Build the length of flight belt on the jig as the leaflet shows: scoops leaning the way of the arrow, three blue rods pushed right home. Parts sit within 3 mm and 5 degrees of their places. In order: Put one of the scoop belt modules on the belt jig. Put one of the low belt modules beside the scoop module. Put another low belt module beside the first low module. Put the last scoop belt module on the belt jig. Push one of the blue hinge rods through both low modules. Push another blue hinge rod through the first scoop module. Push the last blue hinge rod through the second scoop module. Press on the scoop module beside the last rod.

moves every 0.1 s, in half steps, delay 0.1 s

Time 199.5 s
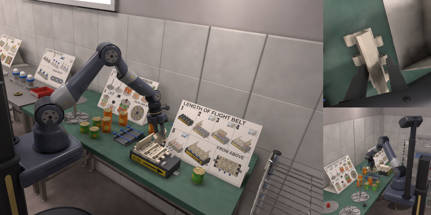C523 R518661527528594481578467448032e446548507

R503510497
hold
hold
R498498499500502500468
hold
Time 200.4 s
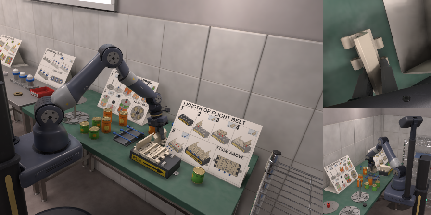C523 R519663527528594481578466447015e448550508

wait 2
R498480499
R498458499
R496430499500504500500
R492408497500512500500
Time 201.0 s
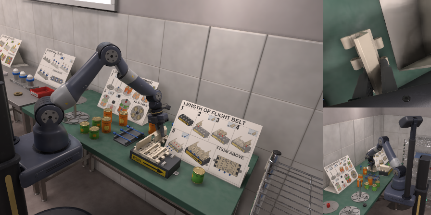C523 R518655527527594481577466446014e445546506

R478398496500532500500
R465400496500554500500
R460418494500570500500
R462440488500580500500
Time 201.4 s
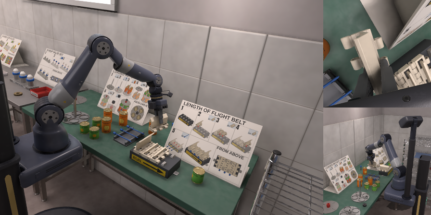C523 R513636526521594474559467426014e438540504

R469458480500584500500
R477470475500584500500
R491478465500584500500
R508484454500586500500
